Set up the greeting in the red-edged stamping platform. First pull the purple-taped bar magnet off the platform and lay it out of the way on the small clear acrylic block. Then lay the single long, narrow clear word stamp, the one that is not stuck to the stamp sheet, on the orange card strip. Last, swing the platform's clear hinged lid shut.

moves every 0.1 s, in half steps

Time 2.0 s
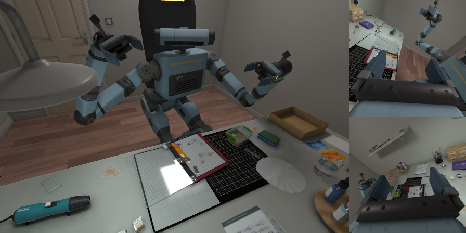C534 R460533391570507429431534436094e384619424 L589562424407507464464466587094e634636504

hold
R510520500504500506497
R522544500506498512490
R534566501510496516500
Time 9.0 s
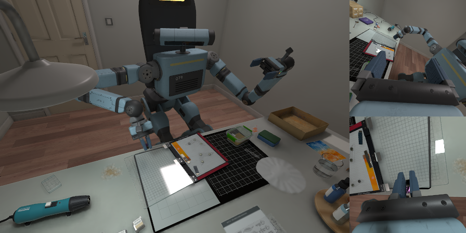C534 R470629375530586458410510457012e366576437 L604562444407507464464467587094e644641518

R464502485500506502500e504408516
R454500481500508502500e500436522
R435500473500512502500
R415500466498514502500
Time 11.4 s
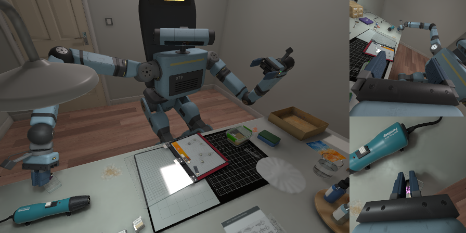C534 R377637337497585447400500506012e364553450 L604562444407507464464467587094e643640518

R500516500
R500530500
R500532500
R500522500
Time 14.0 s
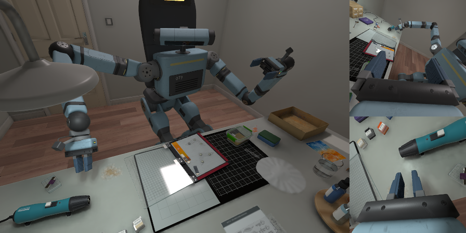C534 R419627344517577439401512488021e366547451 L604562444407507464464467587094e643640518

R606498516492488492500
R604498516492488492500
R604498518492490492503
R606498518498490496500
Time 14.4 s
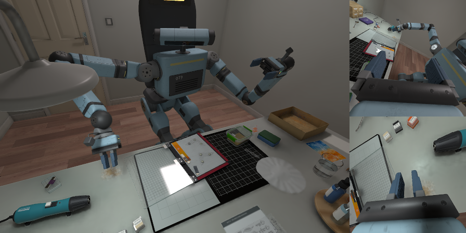C534 R443626348526573436404516479022e365557446 L604562444407507464464467587094e643640518

R604500518502488502500
R600502520504488504500
R594500518504490504500
R592500518504492506500e539698451
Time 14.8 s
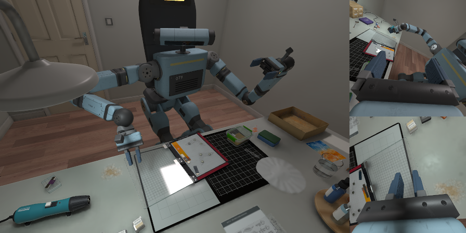C534 R464626352528575441405514472024e367586436 L604562444407507464464467587094e643640518

R596502518504492506500
R604498518504490506500
R604500520504488506503
R604500520504488506500
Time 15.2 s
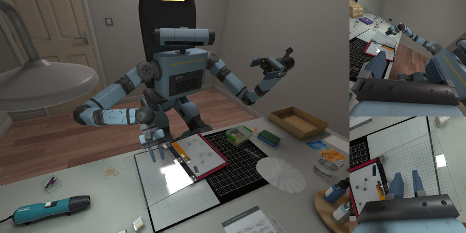C534 R487626357529579446407510465027e384618423 L604562444407507464464467587094e644640518

R604500520504490504500
R604500520506490504500
R602502520506490506500
R602500520504490506500
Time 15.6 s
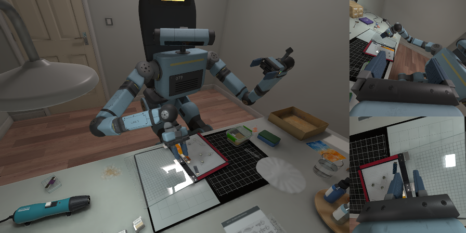C534 R510626361529582451409507458027e406628412 L604562443407507464464467587094e644640518

R602500520504490506500
R602500520504490506500e605520470
R602500520504490504503
R604500520504490504500
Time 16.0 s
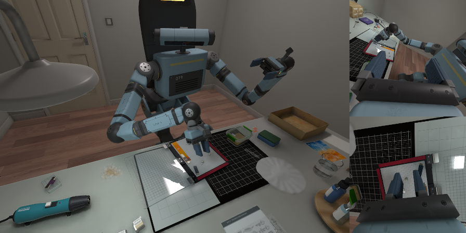C534 R533626365529585456413505452028e429632405 L604562443407507464464467587094e644640518

R604500520504490506500
R602500520504490506500
R602500520504490504500
R602500520504490504500
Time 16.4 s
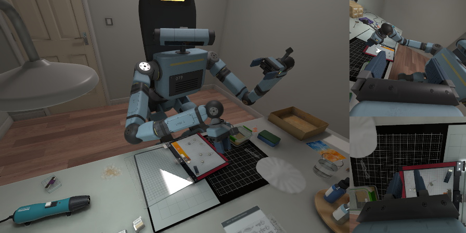C534 R556626370529588461417503445030e452631401 L604562443407507464464467587094e644640518

R602500520504490506500
R602498520504490506500e600488506
R600498520504490504503
R602504520506490506500
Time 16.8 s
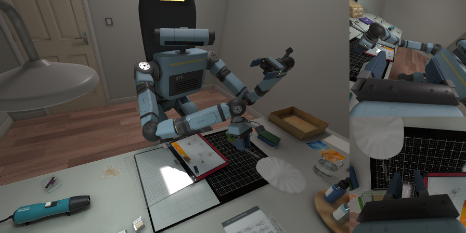C534 R579626374527590466421501439033e474627402 L604562443407507464464467587094e644640518

R600510520506490506500
R594524520504490504500
R584540516502492502500
R562546509
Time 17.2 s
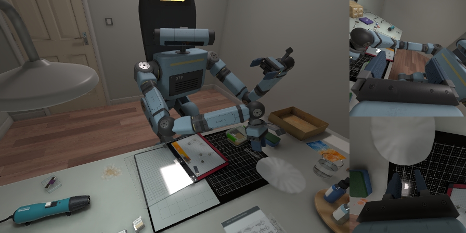C534 R599633379526592471425500434033e493623407 L604562443407507464464467587094e644640518

R534542505
R514528502
hold
hold
hold
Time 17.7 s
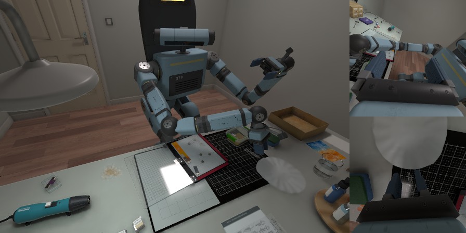C534 R602637379526592471425500434033e496625409 L604562444407507464464467587094e644640518

hold
hold
R498516500500504500492
R498532500500508500500
R498536500500508500500
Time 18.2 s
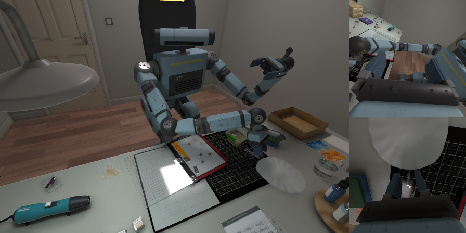C534 R602641379525592470423500436026e496626410 L604562444407507464464467587094e644640518

R500528500500506500500
R500522500500504500500
R500518500
hold
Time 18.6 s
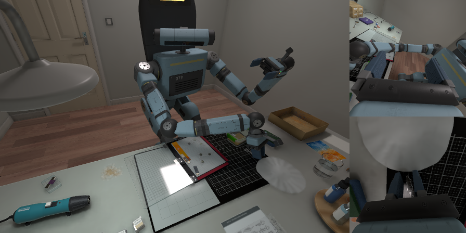C534 R602646379524592469421500439025e495629411 L604562444407507464464467587094e644640518

hold
hold
R500502500500500500497
R500500500
hold
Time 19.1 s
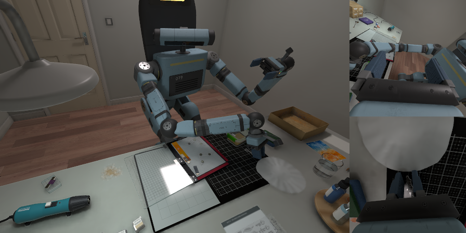C534 R602646379524592469421500439022e495629410 L604562444407507464464467587094e644640518

R500500500500500500497
hold
R500500500500500500497
hold
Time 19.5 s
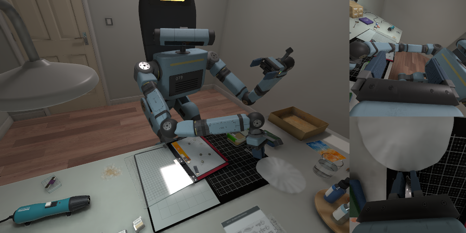C534 R602646379524592469421500439016e495629410 L604562444407507464464467587094e644640518

R500500500500500500497
hold
R500500500500500500497
hold
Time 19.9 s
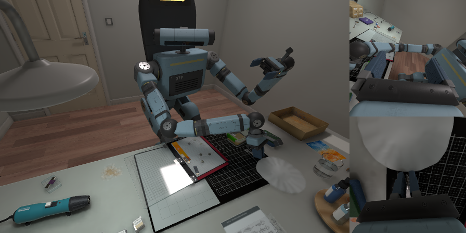C534 R602646379524592469421500439011e495629410 L604562444407507464464467587094e644640518

hold
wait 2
R500482498
R500460496
R496434488
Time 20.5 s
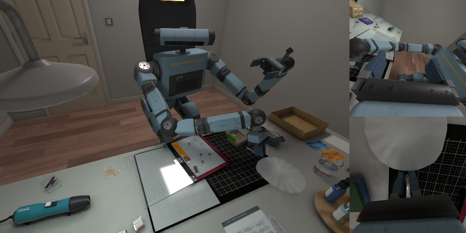C534 R602640378524592469421500439011e496627410 L604562443407507464464467587094e644640518

R486422482500502500500
R454432485500506500500
R420452492500508500500
R402476500502506500500e424522479
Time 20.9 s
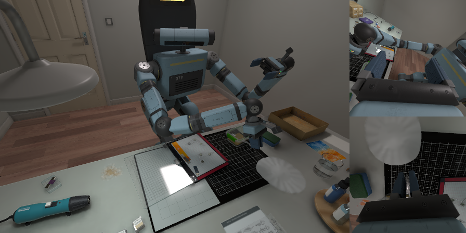C534 R589626376523592468419500442011e489622405 L604562444407507464464467587094e644640518

R396492508502506502500
R394500514500506502500
R394502514500506500500
R394504514502506500500
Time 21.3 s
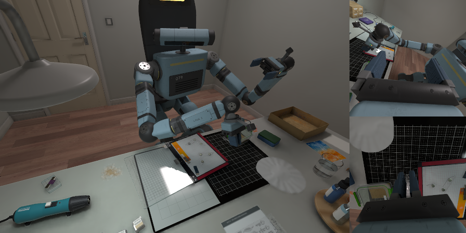C534 R566626378522592467416500445011e470628402 L604562444407507464464467587094e644640518

R396504512502506502500e396498488
R394502512500506502500e390484488
R394500514500506500500e384474490
R394504516502506500500e386478500
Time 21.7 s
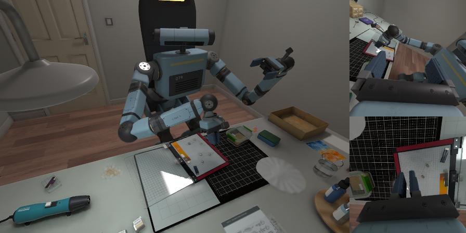C534 R542626381520592466414500449011e445626400 L604562444407507464464467587094e644640518

R394504514502506502500
R396510514502506502500
R398518512500508500500
R408536510
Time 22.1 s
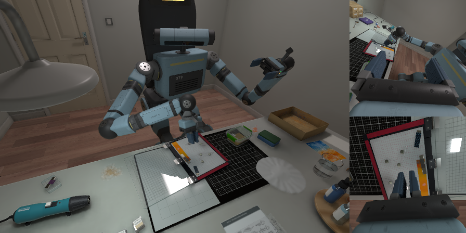C534 R520628384518592464411500454011e422624404 L604562443407507464464467587094e644640518

R422550508502502500500
R446550505
R472540503
R490522502
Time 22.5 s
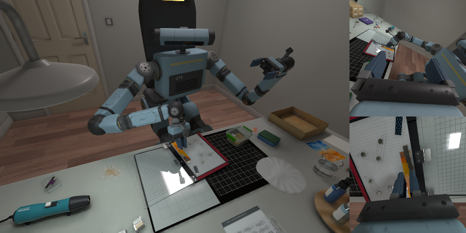C534 R510638385518592465411500454011e406624410 L604562444407507464464467587094e644640518

hold
R500502500
hold
R500500500
hold
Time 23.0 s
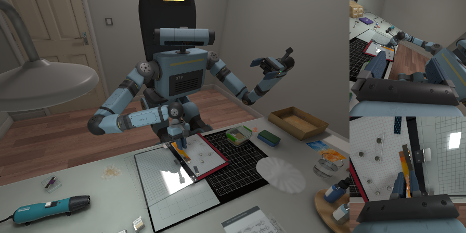C534 R510638385518592465411500454011e406624411 L604562443407507464464467587094e644640518

R500506500
R500520500
R498528500
R498524500
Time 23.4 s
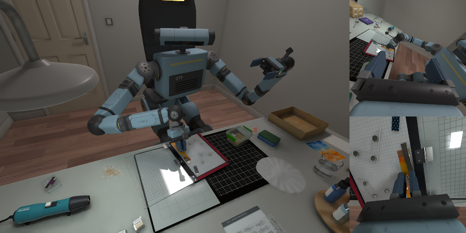C534 R509643385518592465411500454011e405625411 L604562443407507464464467587094e644640518

R500514500
hold
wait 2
R500502500500500500494
R500500500500500500506
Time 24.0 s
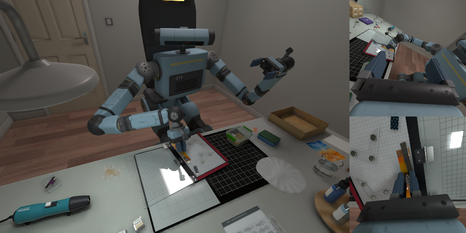C534 R509644385518592465411500454011e404625412 L604562444407507464464467587094e644640518

hold
hold
hold
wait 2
R500482498
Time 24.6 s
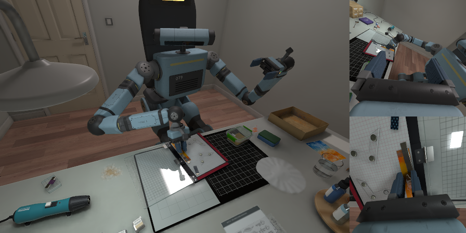C534 R509644385518592465411500454017e405625412 L604562444407507464464467587094e644640518

R498466498502500498500
R492460498508498490500
R486464494514498480500
R478470490519498474500
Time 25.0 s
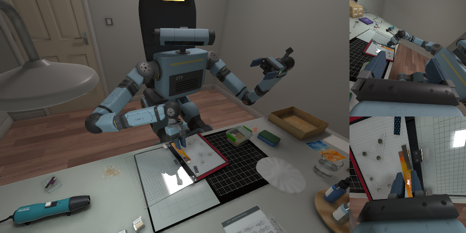C534 R508636384526592471412510454017e401622412 L604562444407507464464467587094e644640518

R472474485523496472500
R470482483523496472500
R470490485523496472500
R466496483523496470500
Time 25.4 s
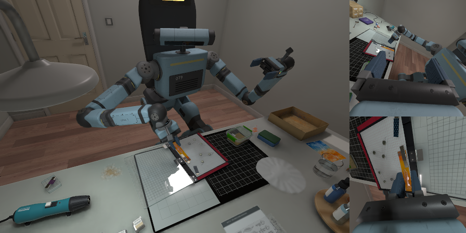C534 R501632381546588488418536455017e389617419 L604562444407507464464467587094e644640518

R464496481523496470500
R462498481523498472500
R456500477521498472500
R439500467514500476500
